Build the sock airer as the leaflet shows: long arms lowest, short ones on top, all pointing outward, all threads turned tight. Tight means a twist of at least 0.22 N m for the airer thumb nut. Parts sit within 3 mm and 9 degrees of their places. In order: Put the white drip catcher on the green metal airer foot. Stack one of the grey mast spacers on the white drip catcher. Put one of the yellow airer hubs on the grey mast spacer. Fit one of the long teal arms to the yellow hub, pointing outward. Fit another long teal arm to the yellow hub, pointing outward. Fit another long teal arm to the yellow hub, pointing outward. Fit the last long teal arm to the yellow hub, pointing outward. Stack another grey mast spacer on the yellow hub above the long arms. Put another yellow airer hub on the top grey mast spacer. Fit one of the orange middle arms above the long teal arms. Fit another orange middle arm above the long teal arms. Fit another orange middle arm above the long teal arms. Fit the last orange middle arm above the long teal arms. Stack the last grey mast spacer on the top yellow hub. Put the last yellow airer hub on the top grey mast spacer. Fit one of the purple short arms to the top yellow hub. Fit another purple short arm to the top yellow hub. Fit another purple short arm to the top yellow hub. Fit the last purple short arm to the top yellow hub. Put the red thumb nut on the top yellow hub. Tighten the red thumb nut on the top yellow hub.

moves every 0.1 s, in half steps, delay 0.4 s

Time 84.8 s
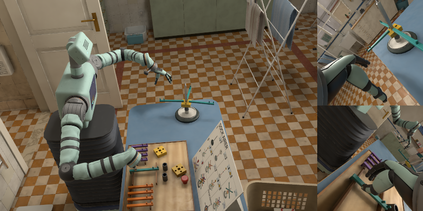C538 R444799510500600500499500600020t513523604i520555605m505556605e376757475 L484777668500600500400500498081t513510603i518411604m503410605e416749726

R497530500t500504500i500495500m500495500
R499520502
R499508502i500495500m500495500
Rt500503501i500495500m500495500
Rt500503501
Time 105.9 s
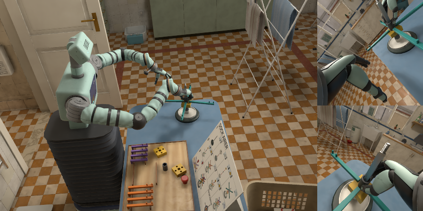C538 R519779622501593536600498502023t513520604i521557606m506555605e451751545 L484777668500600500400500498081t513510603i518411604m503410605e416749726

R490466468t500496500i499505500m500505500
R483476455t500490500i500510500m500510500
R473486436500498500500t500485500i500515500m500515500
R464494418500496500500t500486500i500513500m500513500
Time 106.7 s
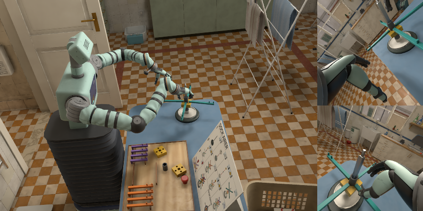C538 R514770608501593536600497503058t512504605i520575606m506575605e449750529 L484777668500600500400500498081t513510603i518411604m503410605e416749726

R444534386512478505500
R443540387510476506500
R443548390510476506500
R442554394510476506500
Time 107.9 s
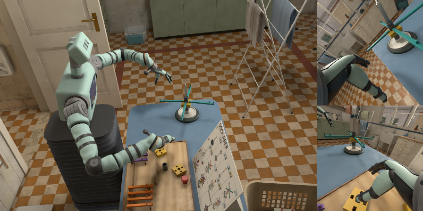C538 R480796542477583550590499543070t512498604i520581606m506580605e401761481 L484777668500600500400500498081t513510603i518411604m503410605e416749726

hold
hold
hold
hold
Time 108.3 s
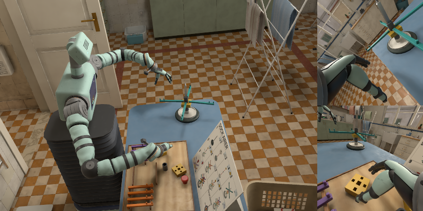C538 R478800538475583550589500545070t512498604i520581606m506580605e399762481 L484777668500600500400500498081t513510603i518411604m503410605e416749726

R499498504
hold
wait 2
R494512508
R489526517
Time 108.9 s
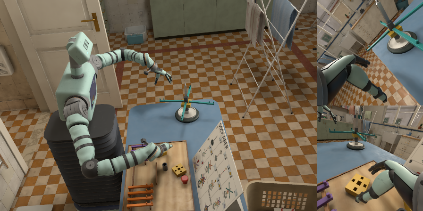C538 R478800538475583550589500545070t512498604i520581606m506580605e399762481 L484777668500600500400500498081t513510603i518411604m503410605e416749726

R488530521
R489526519t500503500i500499500m500497500
R491520514t500508500i500493500m500492500
R495510509t500512500i500490500m500489500
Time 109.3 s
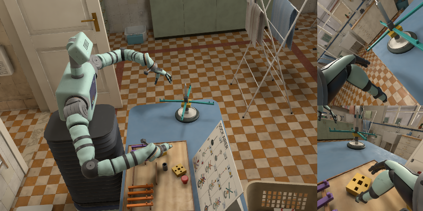C538 R477803540475583550589500545070t512498604i520581606m506580605e399764482 L484777668500600500400500498081t513510603i518411604m503410605e416749726

R496502505i500490500m500495500
Rt500504500i500497500m500495500
Rt500501500i500502500m500499500
Rt501512500i500496500m500493499
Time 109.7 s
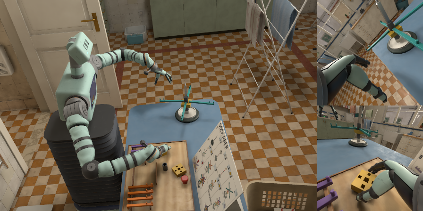C538 R475808543475583550589500545055t513506605i520573606m506572605e398767483 L484777668500600500400500498081t513510603i518411604m503410605e416749726

Rt502526496i499489499m499488497
Rt502534493i499484498m499483496
hold
Rt502532492i499484498m500482496
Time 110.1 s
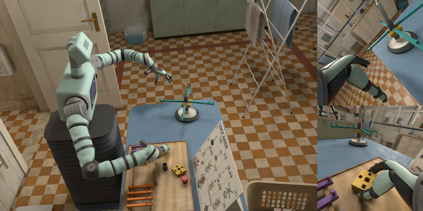C538 R475808543475583550589500545052t513507605i520572606m506572605e398767483 L484777668500600500400500498081t513510603i518411604m503410605e416749726

R497488500t502530493i499485498m500483496
R497480500t501525495i499487499m500486497
R500470500t501521496i499490499m500488498
R500464500t500517498i500492500m500490499
R497470500t500513499i500494500m500492499
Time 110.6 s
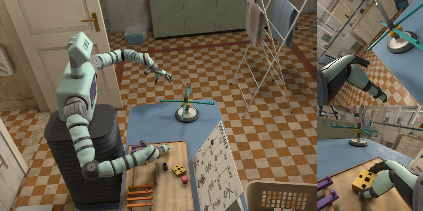C538 R475808543475583550589500545050t513509605i520571605m505571605e398766483 L484777668500600500400500498081t513510603i518411604m503410605e416749726

R497480500t500511499i500496500m499493499
Rt501510499m499494499
Rt501513499i499495500m499492499
Rt501519498i499492500m500489499
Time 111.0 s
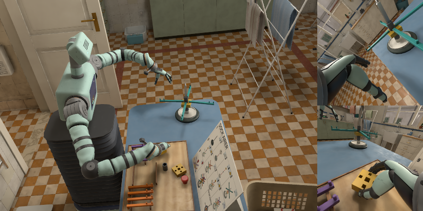C538 R475802543475583550589500545051t512508604i520571605m506571605e398763481 L484777668500600500400500498081t513510603i518411604m503410605e416749726

R499496502t502523497i499490499m500488498
R500492503
R507470514i500489499m500487497
R517444530t501522497
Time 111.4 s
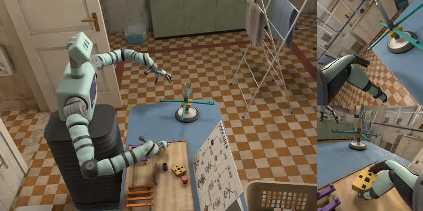C538 R475801543475583550589500545051t512507604i520572605m505571605e398762481 L484777668500600500400500498081t513510603i518411604m503410605e416749726

R531420550500508500500t501521497i500491499m500488497e549478510
R544404566500516500500m500489498
R551402574500522500500t501520498i499492500
R552404578500526500500t501519498m499490498
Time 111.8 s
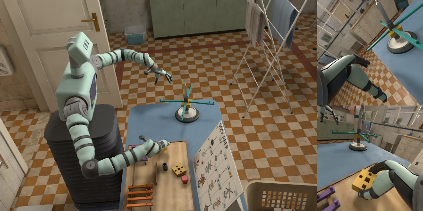C538 R477795546475583550589500545051t512508604i520571605m506571605e402760481 L484777668500600500400500498081t513510603i518411604m503410605e416749726

R554406582500530500500t501518498i499493500
R557410581500532497500
R560416584500532497500t501520497i500492499e587470567
R562420588500532497500e589470584
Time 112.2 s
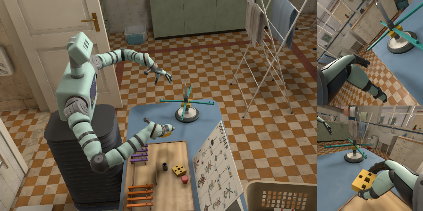C538 R487778559481583553594501534051t512507604i520571605m506571605e417752486 L484777668500600500400500498081t513510603i518411604m503410605e416749726

R564426595500534497500
R564434598500532497500
R565444601498530499500t501519498i499492500
R563454602498528499500t501517498i499493500
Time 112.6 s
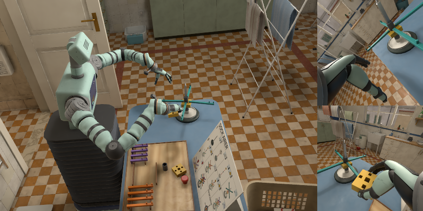C538 R503757580495583555600501508051t512508604i520571605m505571605e435744500 L484777668500600500400500498081t513510603i518411604m503410605e416749726

R549472591500524497500t501516499m500491499
R532488574500518497500
R514496548500510497500
R500500528501506498500t501519498i500492500m500490498
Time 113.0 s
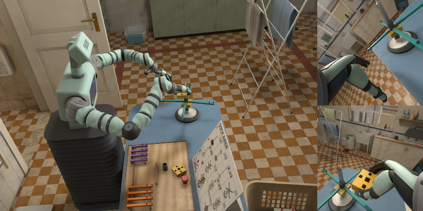C538 R516746599506584554599501488051t513508604i520571605m505571605e450735524 L484777668500600500400500498081t513510603i518411604m503410605e416748726

R497500510t501522497i500491500m500488498
R496500502t501523496i499490499
hold
R498498499t501524496m500487497
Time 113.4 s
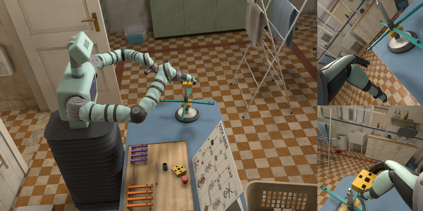C538 R522744614512584553597500477051t512507605i520571605m505571605e454732537 L484777668500600500400500498081t513510603i518411604m503410605e416748726

Rt501522497m500488498
R496498499t501519498i500492500m500489498
R492500506t501517498m500490498
R489502517498500499500t501515499i500494500m499491499
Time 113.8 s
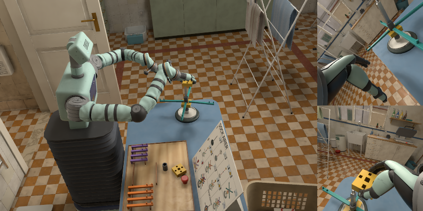C538 R522744615513584553597500477050t512508604i520571605m506571605e454732538 L484777668500600500400500498081t513510603i518411604m503410605e416748726

R484504528497500500500
R480506533
R484504526t501520498i499491500m500489498
R488502514t501523496i499490499m500488497
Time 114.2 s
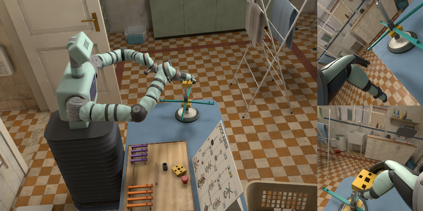C538 R522745616513584553597500477051t512508604i520571605m506571605e454732539 L484777668500600500400500498081t513510603i518411604m503410605e416748726

R493506505t501524496i499489499m500487497
R497512497t502525496
R498516496t501524496
R497520497t501522497i499491500m500488498
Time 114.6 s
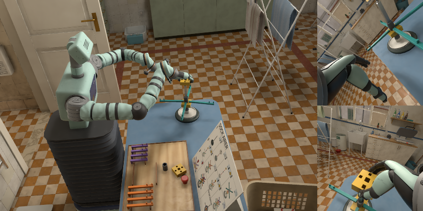C538 R519747623513584552597500476051t512508605i520571606m505571606e454733543 L484777668500600500400500498081t513510603i518411604m503410605e416748726

R497522497t501521497m500489498
R497522497t501519498i500492500m500490498
R497526497
R497530497
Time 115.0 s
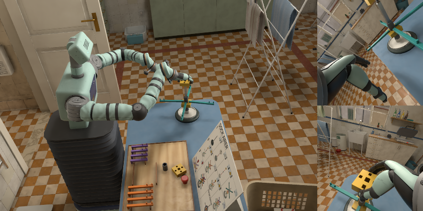C538 R519750623513584552597500477050t512508605i520571605m505571605e454735543 L484777668500600500400500498081t513510603i518411604m503410605e416748726

R497538497t501521497i499491499m499488498
R498548499t502524496i499490499m499487497
R497550500i499489499
R496550499
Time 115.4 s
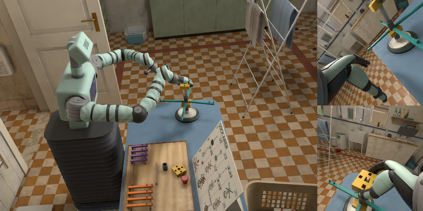C538 R519757623513584552597500477051t512508605i520571606m506571605e453739542 L484777668500600500400500498081t513510603i518411604m503410605e416748726

R497540497t502523496i499490499
R498528499t501521497i499491499m500489498
R497514497t501519498
Rt501518498i500492500m500490498
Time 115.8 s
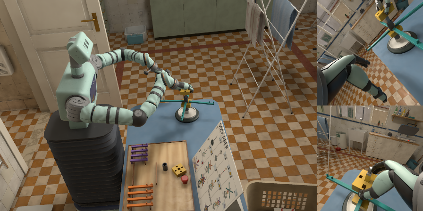C538 R519768623513584552597500477050t512508605i520571606m505571605e452746542 L484777668500600500400500498081t513510603i518411604m503410605e416748726

Rt501517498i500493500m500491498
Rt501516499
Rt501512499i500495500m500493499
Rt500504500i500498500m500497500
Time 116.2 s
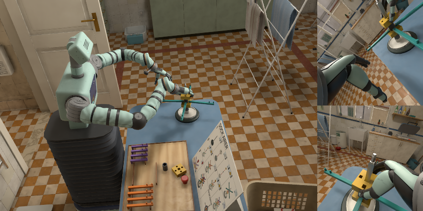C538 R519773623513584552597500477051t512508604i520571605m505571605e451748542 L484777668500600500400500498081t513510603i518411604m503410605e416748726

R497496497t500499500i500501500m500501500
Rt500499500i500501500m500501500
Rt500498500i500502500m500502500
Rt500498500i500502500m500502500
R497494497t500494500i500506500m500506500
R496486492t500493500i500506500m500506500e504488495
R496478486t500495500i500504500
R494470482t500498500m500502500
R492466475t500503500i500498500m500497500
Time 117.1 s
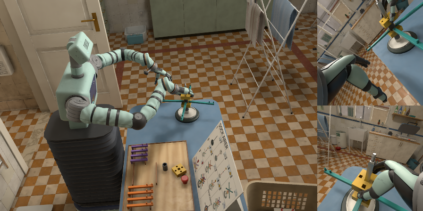C538 R518773623513584552597500477058t512504605i520575605m506575605e451748542 L484777668500600500400500498081t513510603i518411604m503410605e416748726

R488476464t500509500i500492500m500491500
R484490453t500512500i500489500m500488500
R480504434t500512500i500489500m500488500
R474512416t500511500i500489500m500488500
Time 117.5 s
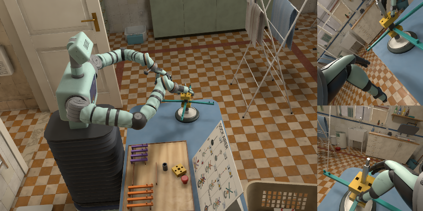C538 R517767618513584552597499477065t512500605i520578606m506578605e452745538 L484777668500600500400500498081t513510603i518411604m503410605e416748726

R465518398t500510500i500488500m500488500
R460520386499502502500t500510500i500489500m500495500
R457520380495510503500t500508500i500494500m500494500e447498404
R455520382492518504500t500503500i500497500e447488414
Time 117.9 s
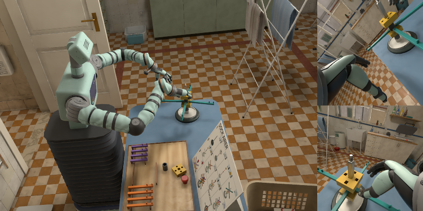C538 R514768605513584552597499476041t513512605i520566606m506565605e448747524 L484777668500600500400500498081t513510603i518411604m503410605e416749726

R452520382489524504500t500501499i500498499m500497499
R451520384488528505500t501508498i499494499m500495498
R450520385488532508500t500501500i500499500m500499500
R450520385487534510500i500501500m500501500
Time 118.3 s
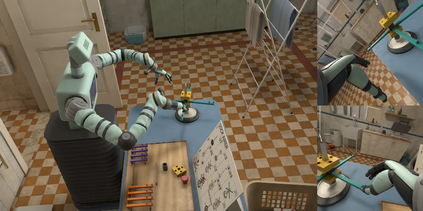C538 R505773580516586549595499469023t513522605i520557606m506557606e437747503 L484777668500600500400500498081t513510603i518411604m503410605e416748726

R448520384487534510500m500502501
R447520386487534510500
R446518387487536513500
R446518387487538513500
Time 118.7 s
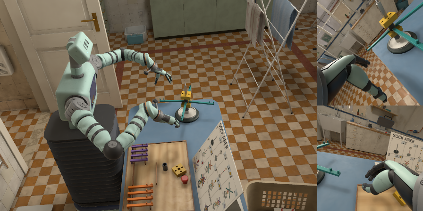C538 R495778554522590536586500448018t513524604i520554605m506554605e423743488 L484777668500600500400500498081t513510603i518411604m503410605e416748726

R444518389487538513500
R443518387488540514500
R443518387490540515500
R442518389492538516500
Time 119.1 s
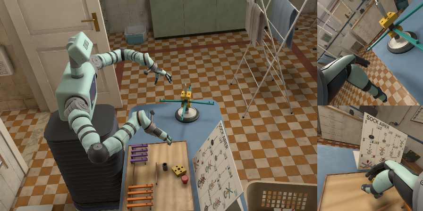C538 R483783529523595522569500428020t513523605i520555605m506556605e410735478 L484777668500600500400500498081t513510603i518411604m503410605e416749726

R442518389492536516500
R440518388493536515500
R437518388494536516500
R436518389496534515500
